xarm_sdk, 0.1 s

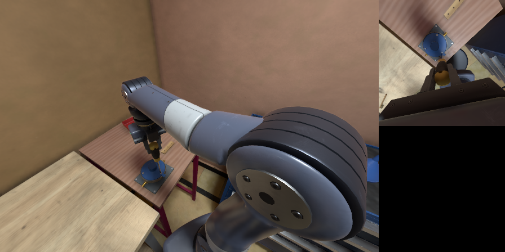R 371 115 235, 2 -1 -100, 15 -99 1, 31. Base. Camera 19 121 612, 71 -30 -64, -39 -92 0
arm.set_servo_cartesian([370.9, 114.7, 235.3, 179.6, -0.8, 8.4])
arm.set_gripper_position(236)
base.move(0.0, 0.0, 0.0)

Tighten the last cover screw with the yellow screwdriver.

arm.set_servo_cartesian([370.7, 113.9, 235.9, 179.2, -0.5, 37.5])
arm.set_gripper_position(163)
